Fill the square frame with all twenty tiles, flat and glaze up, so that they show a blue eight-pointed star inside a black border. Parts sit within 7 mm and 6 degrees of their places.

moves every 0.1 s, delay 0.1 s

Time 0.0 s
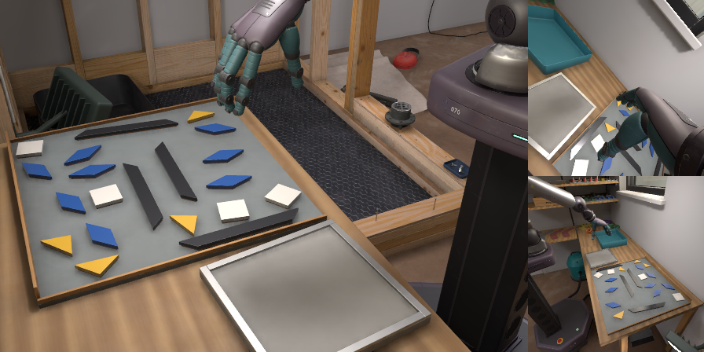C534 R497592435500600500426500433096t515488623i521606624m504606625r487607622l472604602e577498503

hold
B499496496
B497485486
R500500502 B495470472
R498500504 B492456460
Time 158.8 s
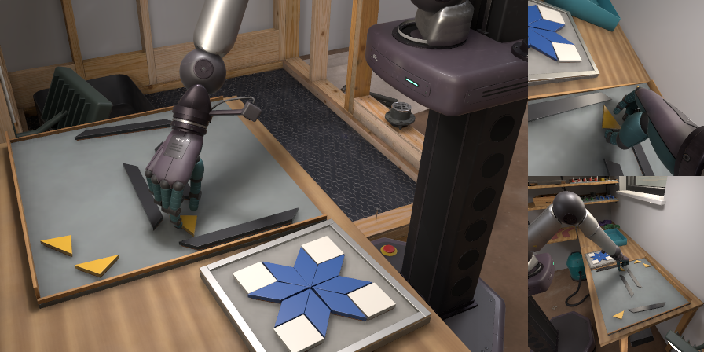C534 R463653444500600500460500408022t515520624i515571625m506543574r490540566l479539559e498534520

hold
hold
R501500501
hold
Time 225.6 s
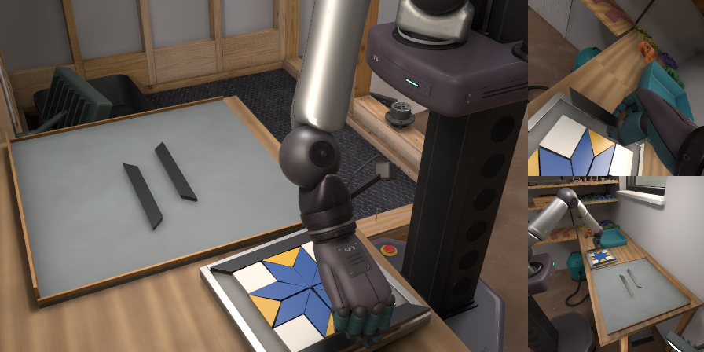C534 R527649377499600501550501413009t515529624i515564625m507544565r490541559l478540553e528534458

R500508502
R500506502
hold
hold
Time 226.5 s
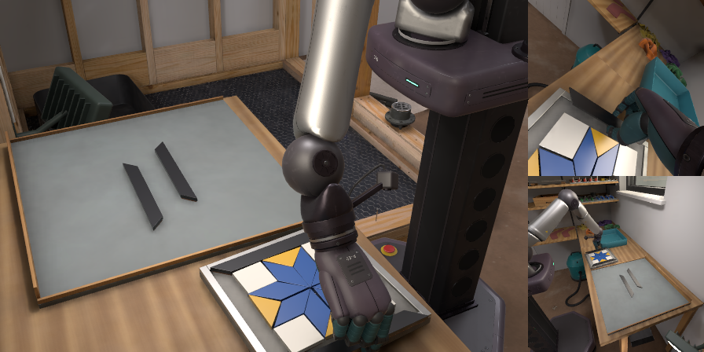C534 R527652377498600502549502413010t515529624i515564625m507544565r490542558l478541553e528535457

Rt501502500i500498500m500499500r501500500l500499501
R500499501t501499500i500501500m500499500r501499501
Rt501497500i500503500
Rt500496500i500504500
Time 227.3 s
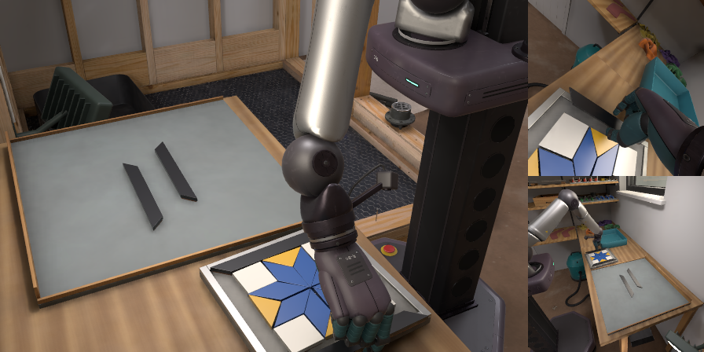C534 R527651377498600502549502413016t515525625i515569626m507543567r491541561l479540555e528535457

Rm499500505r500499503l500499504
R501499501501500500500l500500502
R501497500505500502500m500500502r500500502
R501495500509500504500m500500502l500500501
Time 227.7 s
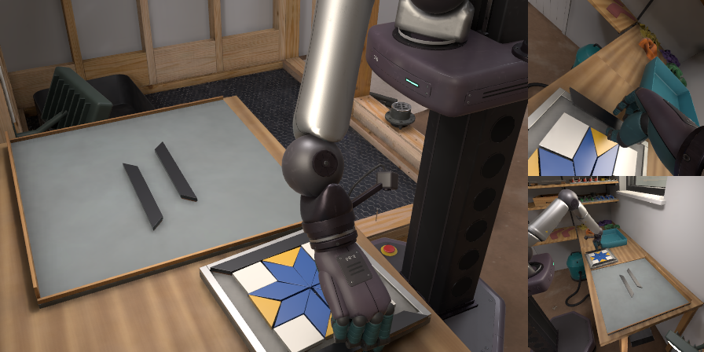C534 R527652377498600502549503413016t515525625i515569626m506543572r491539564l479539559e528535457

R501495501508500504500r499500502
R499496504
R497498508r500501501
R495498510r500501501
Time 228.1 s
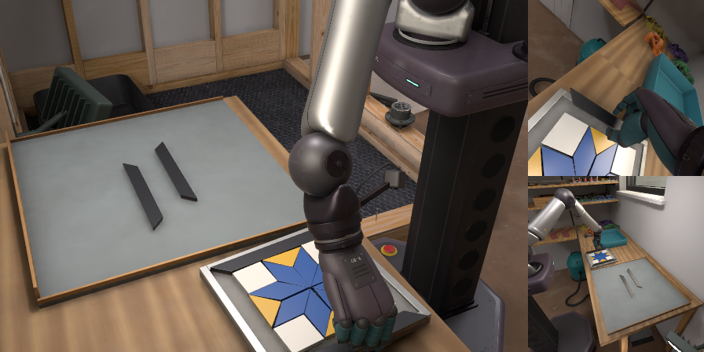C534 R527650378494599510549511413016t515525625i515569626m506543574r490539566l478539560e535533454

R495499510
R495499510
R496499509
R496500508
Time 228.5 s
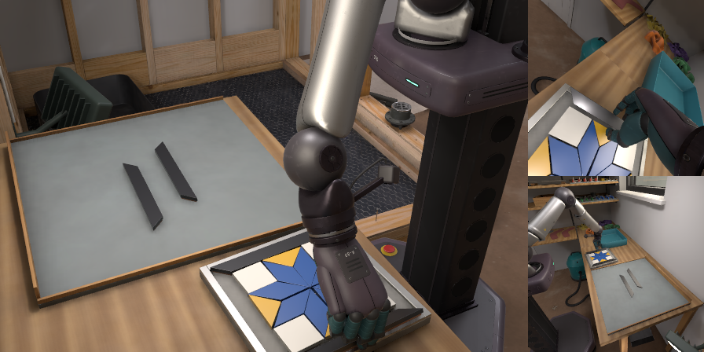C534 R525650381494599510549512413016t515525625i515570626m506543574r490540566l478539560e534533455

R498500507
R498500506i500499499
hold
hold
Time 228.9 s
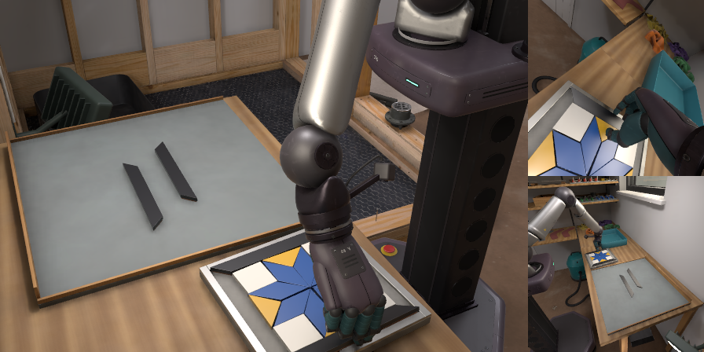C534 R524651382494599510549512413017t515525625i515570626m506543574r490540566l478539560e533532456

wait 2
Ri500498500
R501499500
R501498499
R499498497i500497500
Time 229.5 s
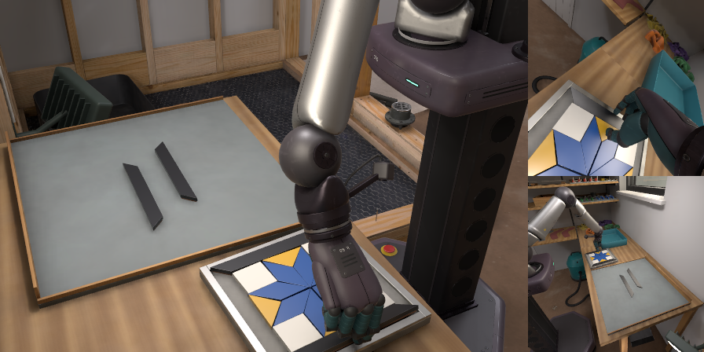C534 R524651382494599510549512413017t515525625i515570625m506543574r490540566l478539560e532532456

R494498495
R489498493i500499500
R485499492i500501500
R486499494
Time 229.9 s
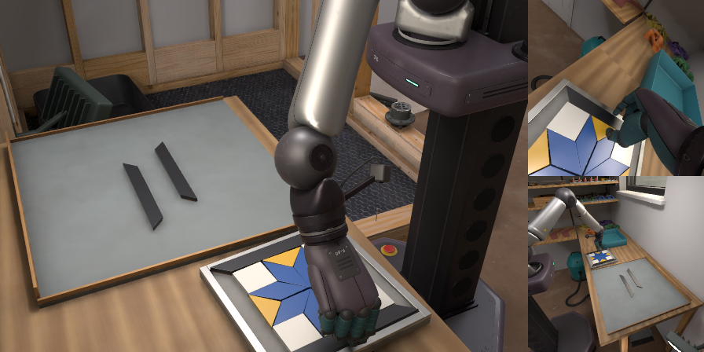C534 R522650381494599510549512413016t515525625i515568625m506543574r490540566l478539560e532533456

R490500498
R494499501
R497499503
hold
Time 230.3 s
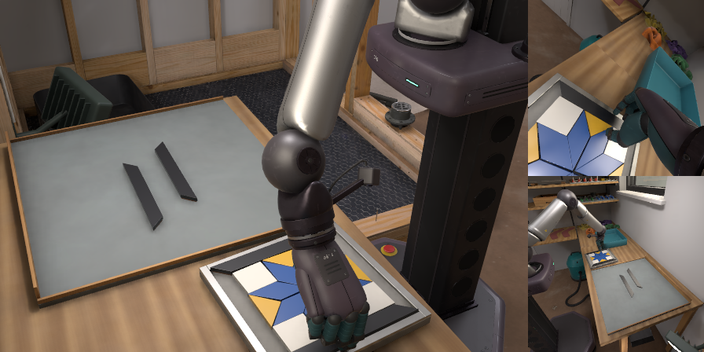C534 R519651380494599510549512413016t515525625i515569625m506543574r490540566l478539560e531535455

R500499503
hold
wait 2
R501499499
R502499498
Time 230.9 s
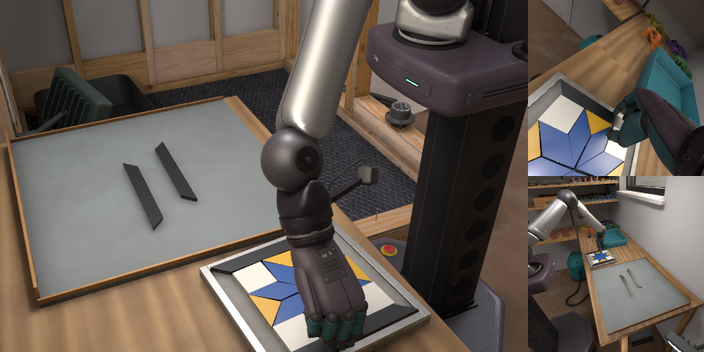C534 R519651380494599510549512413016t515525625i515569625m506543574r490540566l478539560e531535456

R502499498e506502494
R502499499e506501495
Re505501496
hold
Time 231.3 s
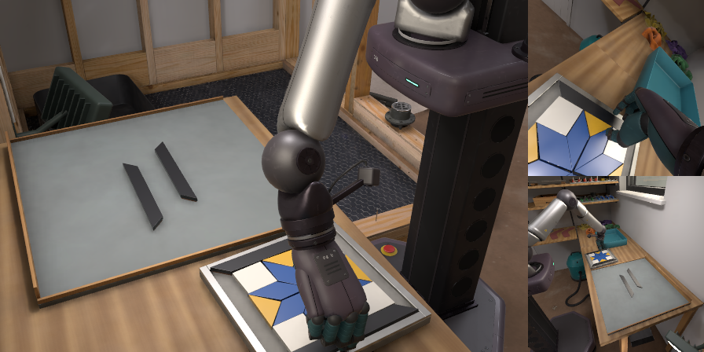C534 R519651379494599510549512413016t515525625i515569625m506543574r490540566l478539560e532535455

hold
hold
R501496501t500498500i499502500
R500494501
R500490502i500502500
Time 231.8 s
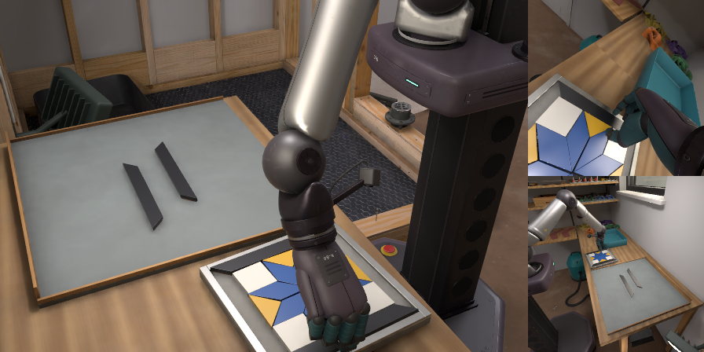C534 R519650379494599510549512413018t515524625i515570625m506543574r490540566l478539560e533535454

R498486504500501500500
R492484511500505500500
R484484519500510500500
R474487529499516500500
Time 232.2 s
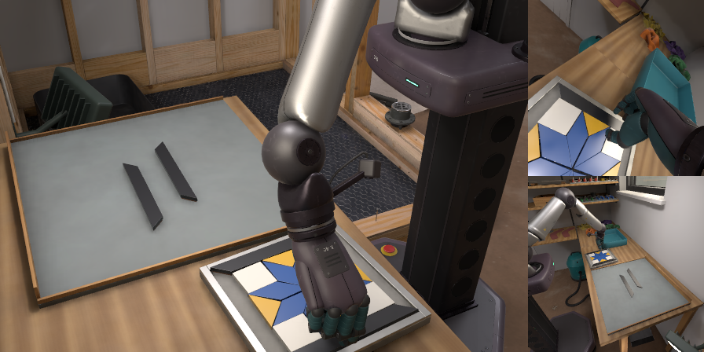C534 R519647380494599510547512413019t515523625i515571625m506543574r490540566l478539560e533533456

R466491539499520499500
R460494546498524499500
R457496550498526500500
R456498551498527500500
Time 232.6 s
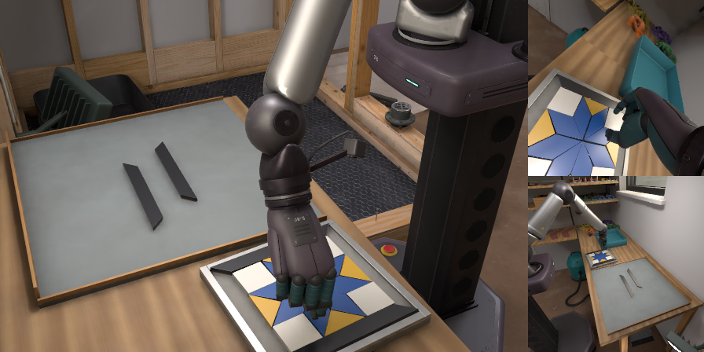C534 R507644392497599510527510404019t515523625i515571625m506543574r490540566l478539560e528525466

R455499552498528500500
R454499552498528500500
R455499553498528500500e484490532
R455499553498527500500e485492532
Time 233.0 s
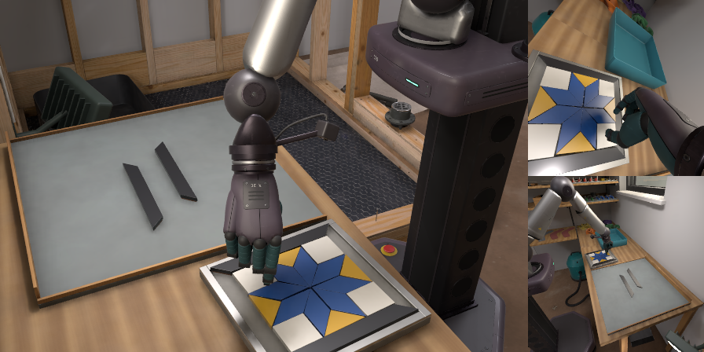C534 R495644405500600508501508400019t515523625i515571625m506543574r490540566l478539560e523522475

R455499553498527501500e485493533
R455500553499527501500e483496535
R455499552499528501500e483497536
R455499552498528501500e483499537
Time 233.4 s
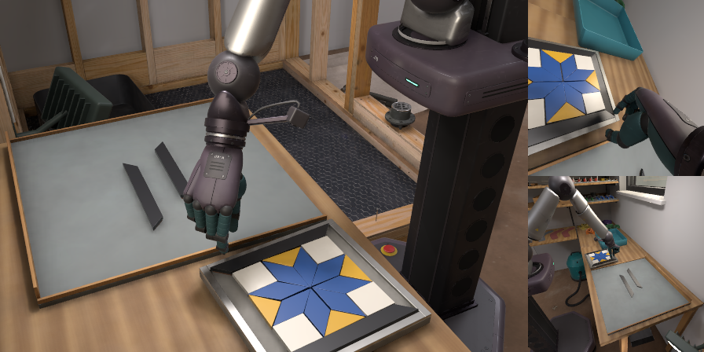C534 R479643423502600506468506405019t515523625i515571625m506543574r490540566l478539560e517519488

R456499552498528501500e484500537
R455500553498528501500
R456500553499527501500
R456500552499527501500
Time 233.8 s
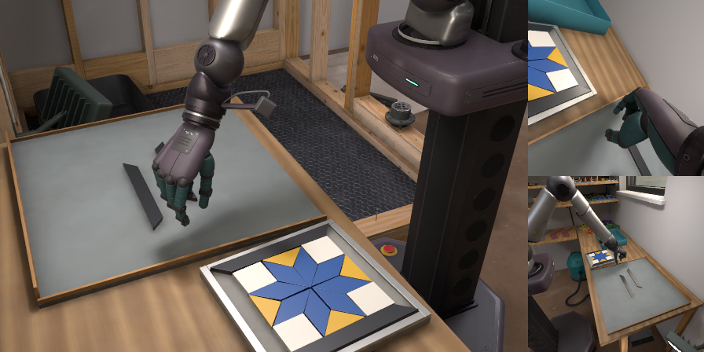C534 R464643438502600503441504419019t515523625i515571625m506543574r490540566l478539560e511519500

R457500551499527502500
R459501548499525502500
R463503544499523502500
R468505538499520502500e487512526
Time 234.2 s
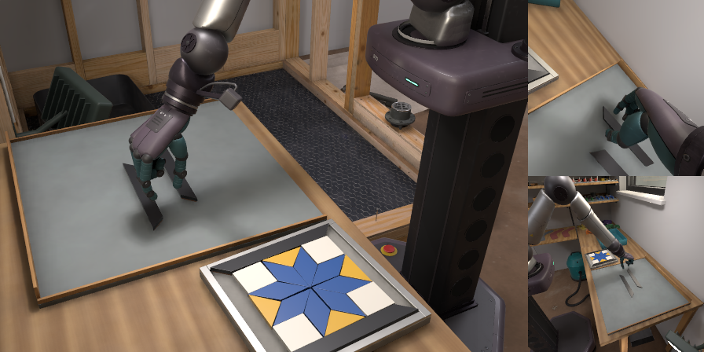C534 R452644452502600501423502437019t515523625i515571625m506543574r490540566l478539560e509520507

R473507532499517502500e488513523
R479507524499513501500e489513518
R486508518500510501500
R491506511
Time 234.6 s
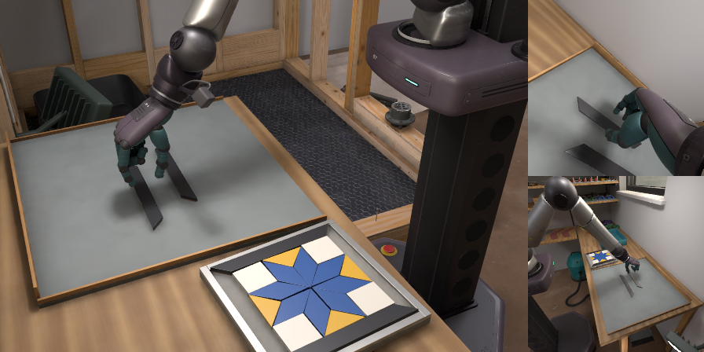C534 R442646463501600500411500454019t515523625i515571625m506543574r490540566l478539560e504525516

R495505507
hold
R500500502500501500500
hold
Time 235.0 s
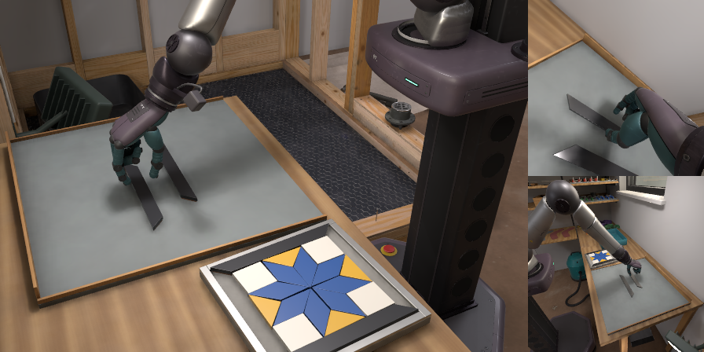C534 R440648465500600500409500458019t515523625i515571625m506543574r490540566l478539560e503526517

R501499500
hold
hold
R501503500
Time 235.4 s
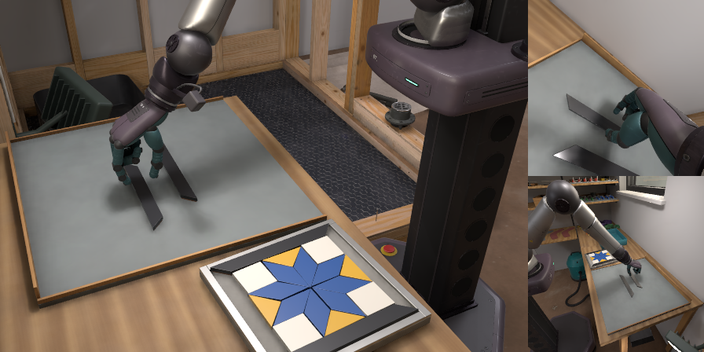C534 R440648465500600500409500458019t515523625i515571625m506543574r490540566l478539560e503526517

R501506500
R501511501
R501514501
R501516501
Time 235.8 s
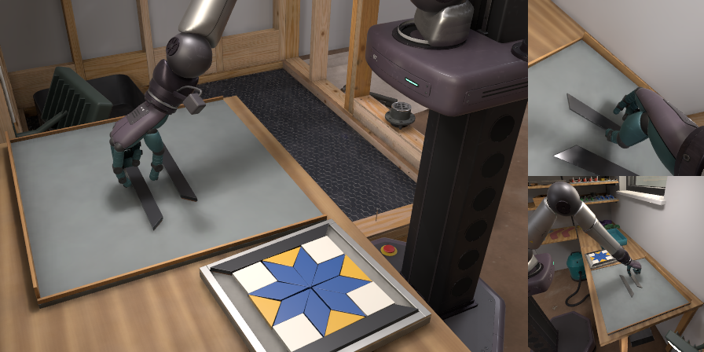C534 R440649465500600500409500458019t515523625i515571625m506543574r490540566l478539560e502527517

R501515500
R501512500
R500508500
hold
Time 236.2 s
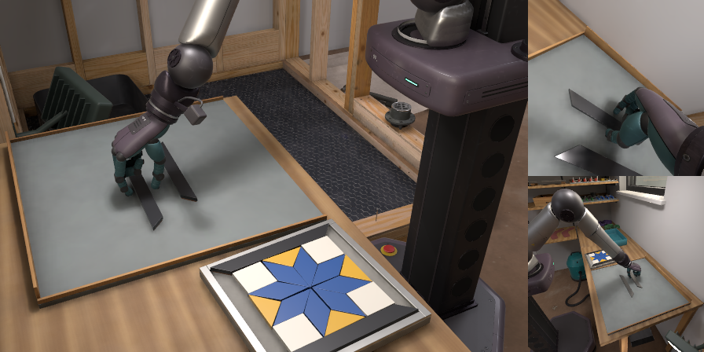C534 R440654465500600500409500458019t515523625i515571625m506543574r490540566l478539560e499532520

hold
R501500501
hold
hold
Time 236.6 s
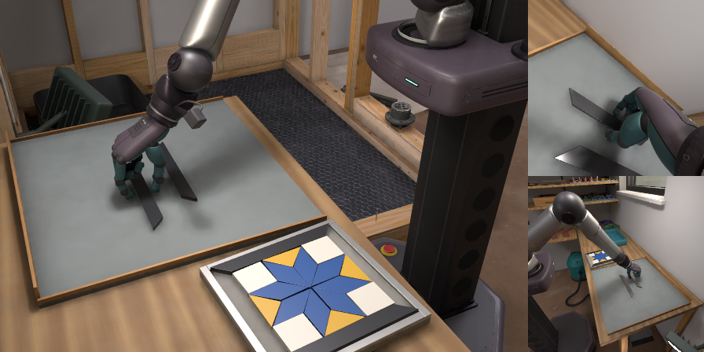C534 R440655465500600500409500458019t515523625i515571625m506543574r490540566l478539560e499533520

hold
hold
hold
R501500500
Ri499499500
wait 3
Rt500506500i500494500
hold
Ri500493500
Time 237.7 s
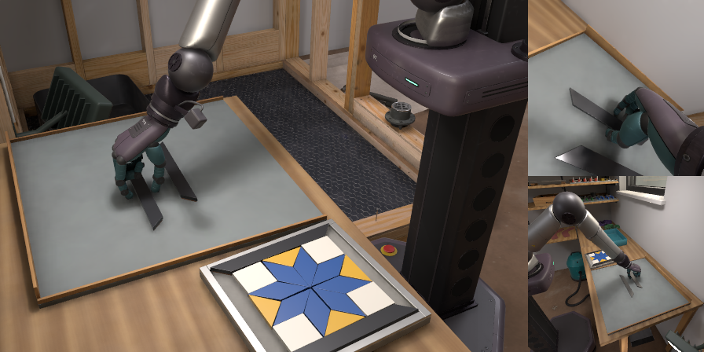C534 R440655465500600500409500458018t515524625i515571626m506543574r490540566l478539560e498533521

Rt501500500i501493500
Rt501502499i501496499
Rt501508498i502491498m500500498r500500498l501501498
R502500500m500500497r500500497
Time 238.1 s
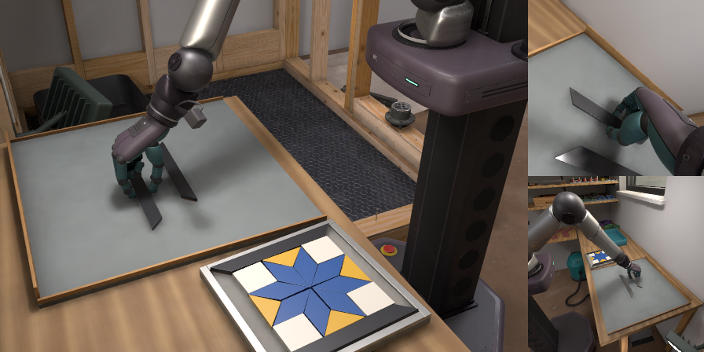C534 R440655465500600500409500458012t515527625i515565626m506543574r490540566l478539560e499533521

R502496500i501493498m500500497l501500497
R502491500m500500497r500500497l500500498
R501484499m500500497r500500497l500500498
R502477497m500500497r500500497l500500498
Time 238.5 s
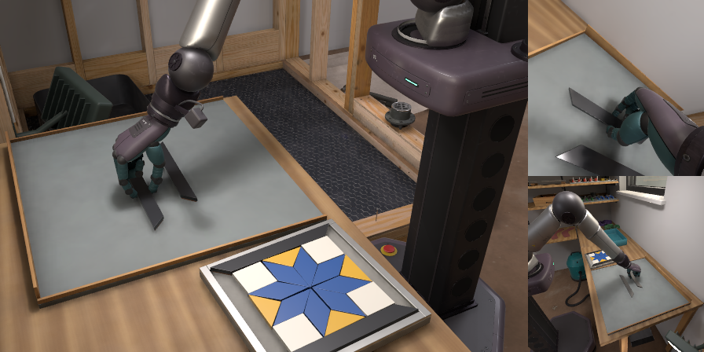C534 R441654465500600500409500458010t515529624i516564625m506543570r490540563l479539556e500531520

R508473489e515477484
R514473480500499500500m500500497r500501498l500501498e516477480
R522478466e514482476
R529484455500498500500e512488472
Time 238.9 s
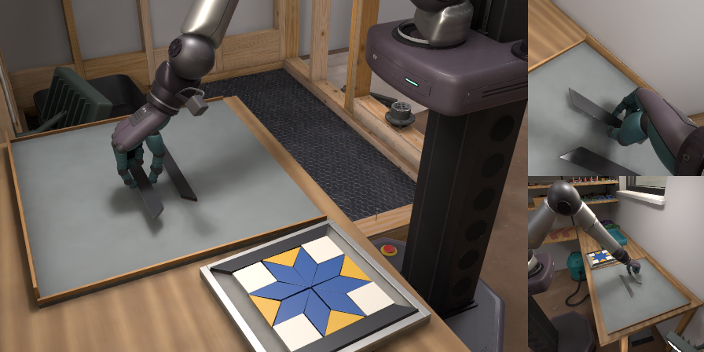C534 R442648462500600500409500458010t515529624i516564625m506543567r490540560l479540555e503526516

R534491446m500501499r500501499l500501499
R537495441500498500500
R538497439500498500500
R538498439500498500500
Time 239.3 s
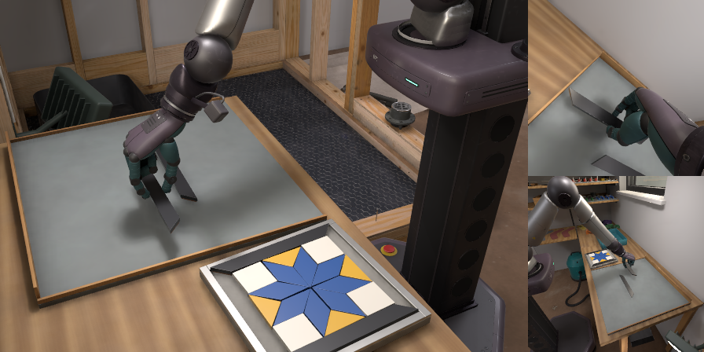C534 R453644445500600500410500456010t515529624i516564625m506544565r490542559l478541553e507523504

R538499439500498500500e503507466
R538499439500498500500
R539499439499498500500
R539499440499498500500
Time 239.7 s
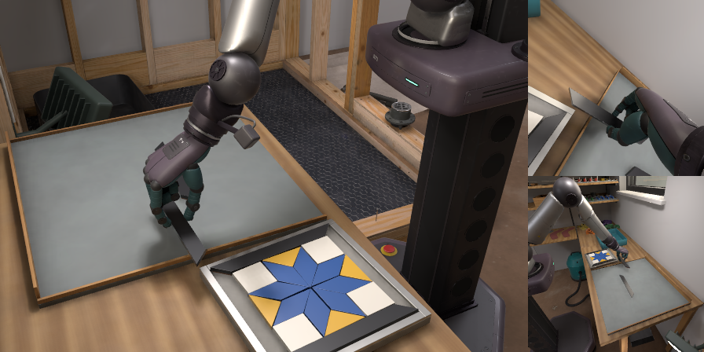C534 R465644425500600501411500454010t515529624i516564625m506544565r490542559l478541553e509525493

R538499440499498500500
R537499442500498500500
R535501445500498500500
R533502449500498500500
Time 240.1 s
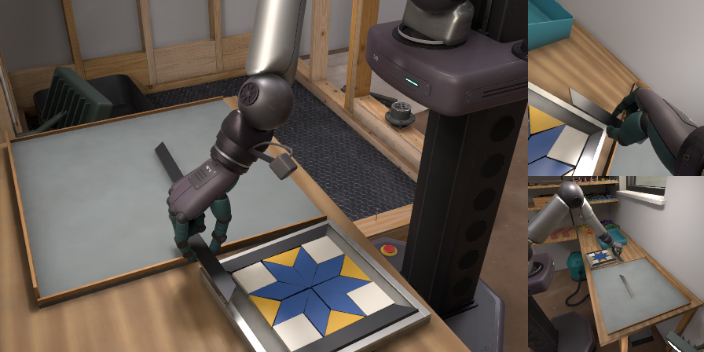C534 R475644409500600500412500453010t515529624i516564625m506544565r490542559l478541553e511528485

R528503457
R524504464
R518504473499499500500
R513504480
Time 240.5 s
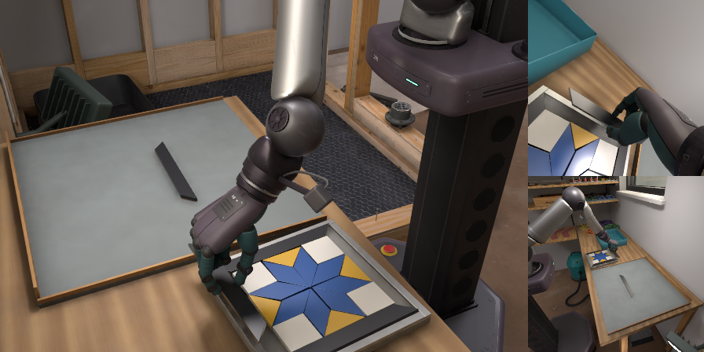C534 R484645394500600500413500451010t515529624i516564625m506544565r490542559l478541553e513533475

R508503488
R505503493
hold
hold
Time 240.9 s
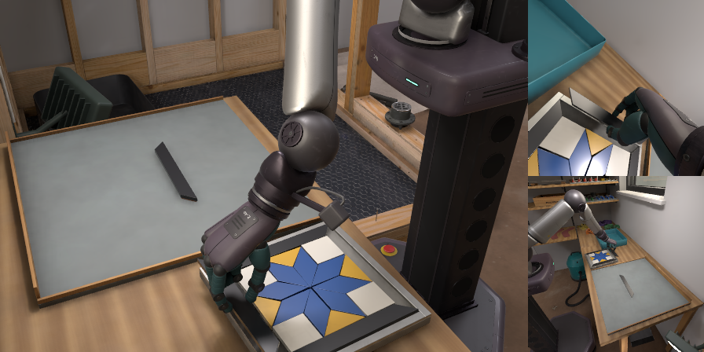C534 R488647388500600500413500451010t515529624i516564625m506544565r490542559l478541553e514535471

R501499501
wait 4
R500498502
hold
hold
R500500501500500501500
R501502501
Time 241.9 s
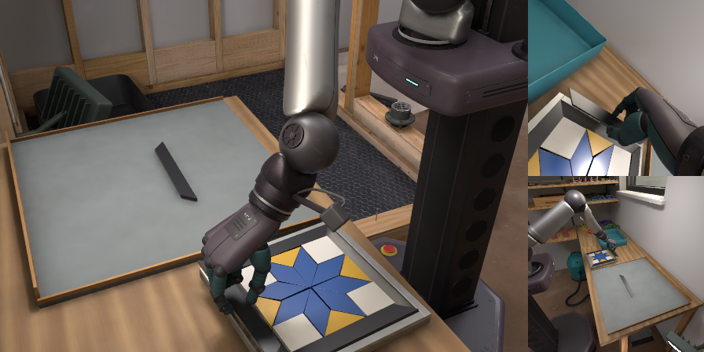C534 R488647388500600500413500450010t515529624i516564625m506544565r490542559l478541553e514535471

R501505501
R501507501499501502500
R501508502t502507499i500494499r500501499
R501508502499501502500
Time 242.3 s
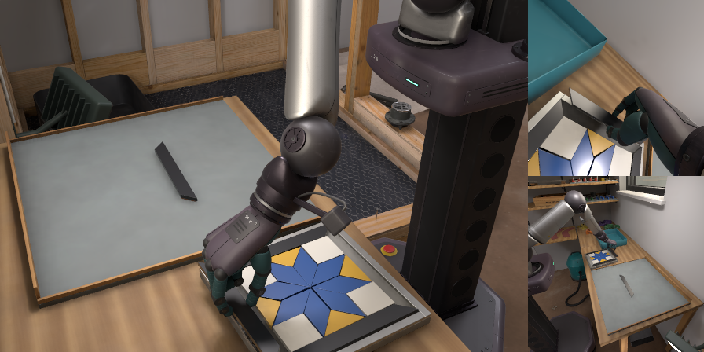C534 R488648388499600499413499451010t515529624i516564625m506544565r490542559l478541553e515536469

R501507502
R500506502
R500503501499501501500
hold
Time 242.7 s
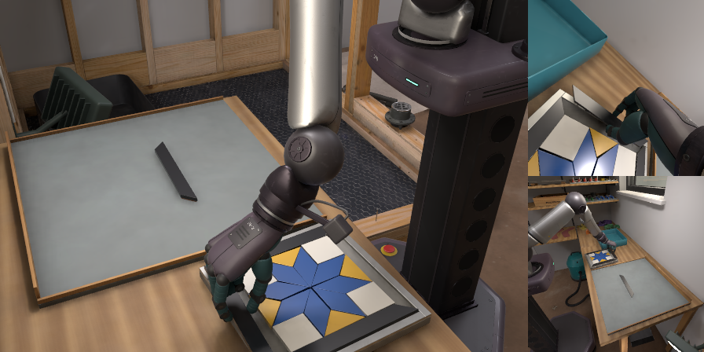C534 R488651389498600499413497452010t517529625i515565626m506544565r490542558l478541553e515538468

Rt499506498i501493498
R501499501
hold
hold
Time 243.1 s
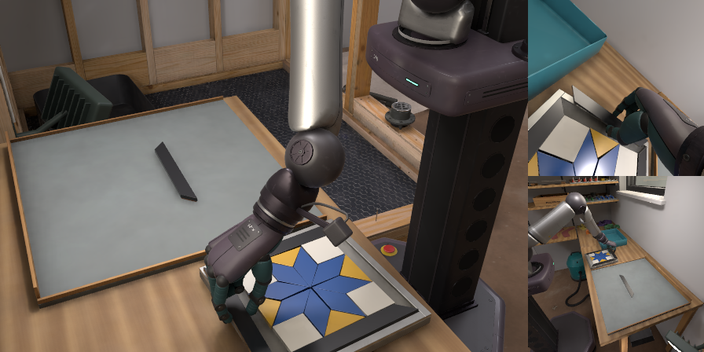C534 R488651388497600498412497452010t516529624i515564626m506544565r490542558l478541553e515538468

Rt500505499i501495499
Rt500502500i500498500
Rt500499500i500501500
Rt500497500i500503500
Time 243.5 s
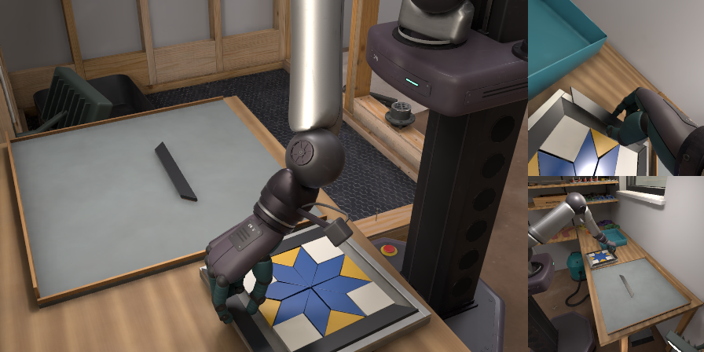C534 R488651388497600498412497452011t516529624i515565626m506544565r490542558l478541553e515538468

Rt500496500i500504500
hold
Rm500499503r500499502l500499502
Rm500499505r500498504l500499504
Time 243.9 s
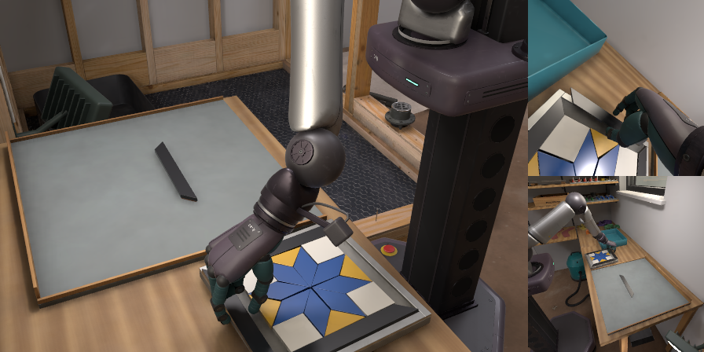C534 R488651388497600498412497452016t516525625i515569626m506544565r490542558l478541553e515538468

Rm500500504r500500504l500500503
Ri500500499m500501504r500500504l500500502
R500499501501500499500m500501503l500500502
R499498501504500493500m500500502
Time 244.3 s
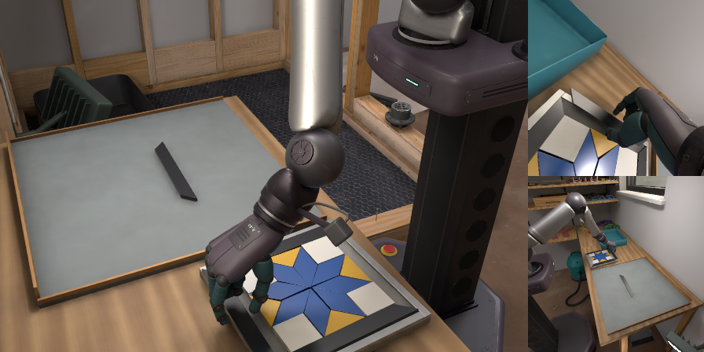C534 R488651388497600498412497452017t515524625i515569626m506544570r490542563l478541556e515538468

R498496500508500486500m500500502r500499503l501499503
R500496501507500486500m500500502
R503497503
R507497504m500500502
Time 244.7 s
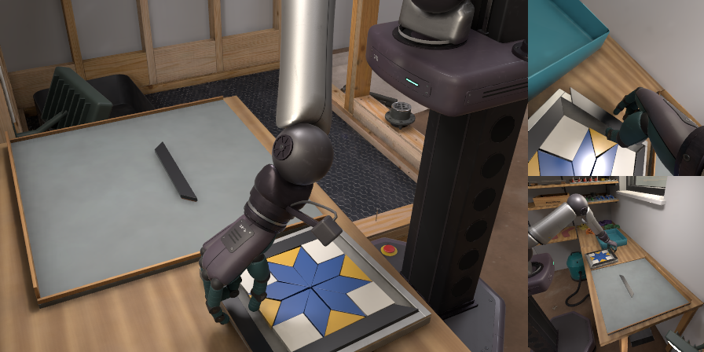C534 R487651389507600504412508453017t515524625i515569625m507544573r490541566l479540559e512540470

R508498506
R510498506
R510499507
R510500506
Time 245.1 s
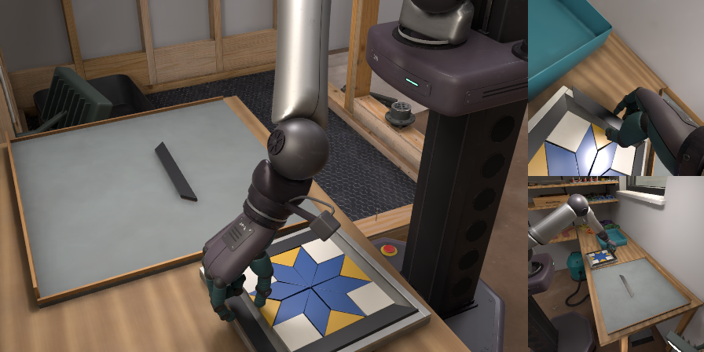C534 R490650390511599506413512452017t515524625i515570625m507544574r490540566l479539560e512539471

R508500505
R506500504
R504500503
hold
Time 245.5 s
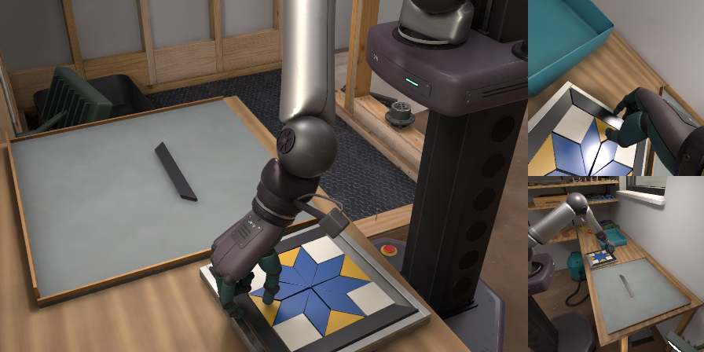C534 R493651391511599506413512452017t515524625i515570625m507544574r490540566l479539560e512538471

hold
hold
R501496502t500498500i500501500
R501493502
R500489503
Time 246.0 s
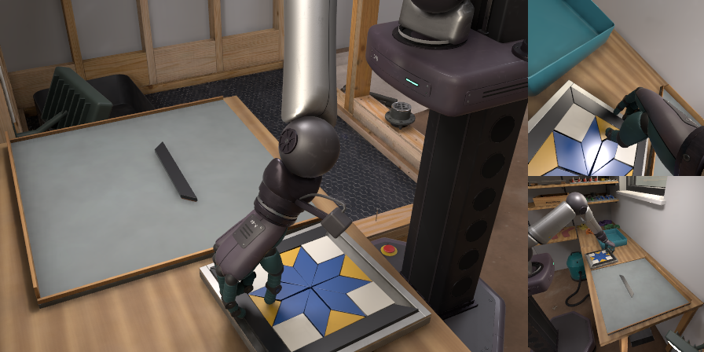C534 R493650391511599506413512452018t515524625i515570625m507544574r490540566l479539560e512537471

R499486505
R495484513
R491484523500500501500
R484486538499501501500
